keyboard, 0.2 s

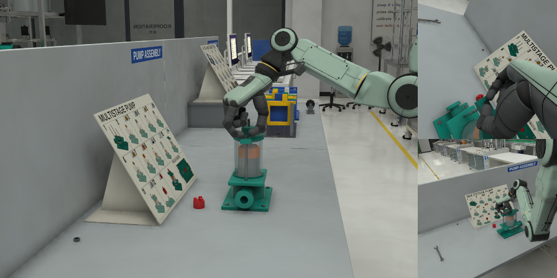R 89 265 1323, 1 100 1, -94 1 -35, 4, tips 23 40 128, 24 71 131, 8 54 85, -13 50 75. Base. Camera 448, 0 20 98, 100 1 0

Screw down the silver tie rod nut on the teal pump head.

> z2 thumb -6 0 0 index 6 -1 0
